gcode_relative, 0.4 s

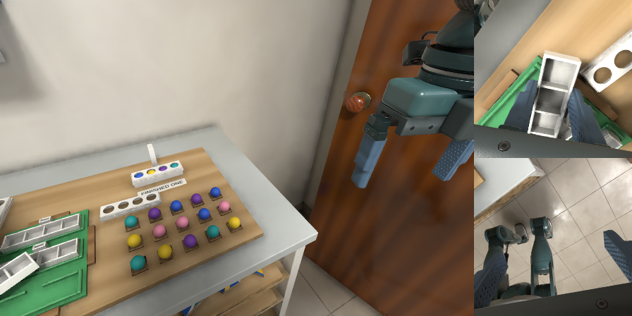R 323 -258 255, 0 0 -100, 0 -100 0, 110. L 311 384 78, 0 1 -100, 64 77 1, 35. Base. Camera 116 -10 449, 81 -10 -58, -12 -99 0

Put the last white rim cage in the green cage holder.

T2 G91 G1 X8.4 Y-37.1 Z-11.6 A0.0 B0.1 C-24.1 S33.4
